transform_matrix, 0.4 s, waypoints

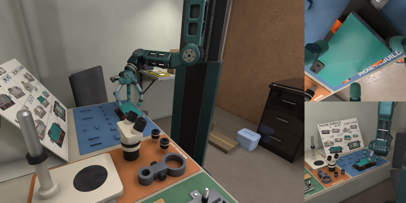R 212 -233 857, 25 19 -95, -91 37 -17, 91, tips 0 -50 152, 52 30 152, -43 25 152. Base. Camera 769 214 1160, -80 -46 -38, -50 86 2
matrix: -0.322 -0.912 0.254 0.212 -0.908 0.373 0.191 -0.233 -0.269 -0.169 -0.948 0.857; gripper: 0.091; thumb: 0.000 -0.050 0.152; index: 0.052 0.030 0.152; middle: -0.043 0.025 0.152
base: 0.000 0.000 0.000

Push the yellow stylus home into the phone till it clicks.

matrix: -0.324 -0.909 0.264 0.213 -0.899 0.382 0.213 -0.228 -0.294 -0.169 -0.941 0.856; gripper: 0.082; thumb: 0.000 -0.061 0.152; index: 0.028 0.016 0.150; middle: -0.053 0.031 0.152
